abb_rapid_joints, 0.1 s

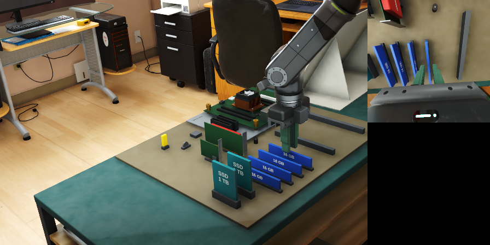R joints -21 30 110 0 40 21, 425 68 58, 0 0 -100, -1 -100 0, 20. Torso joints 475. Base. Camera -230 970 670, 69 -58 -43, -68 -73 -10
MoveAbsJ [-20.7,30.4,110.0,-0.1,39.7,21.5], vmax, fine, tool0;
g_MoveTo 19.9;
Set_torso [474.8];
Set_base [0.0,0.0,0.0];

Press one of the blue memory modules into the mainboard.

MoveAbsJ [-20.6,32.1,110.5,-0.1,37.5,21.4], vmax, fine, tool0;
Set_base [0.0,0.1,0.0];
